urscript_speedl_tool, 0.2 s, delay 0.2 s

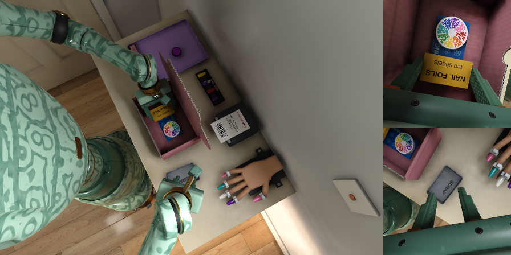R -22 732 -5, 10 94 32, 95 1 -30, 37. L -109 846 246, 17 92 -36, -89 -1 -45, 79. Base. Camera 897, 0 98 21, 100 0 0

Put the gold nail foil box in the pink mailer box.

speedl(in_tool([0.000, 0.000, 0.000, 0.00, 0.00, 0.00]), a=5) # right
rq_move(169) # right
speedl(in_tool([-0.018, 0.001, 0.048, 0.02, 0.02, 0.02]), a=5) # left
rq_move(43) # left
set_base([0.000, 0.000, 0.00])
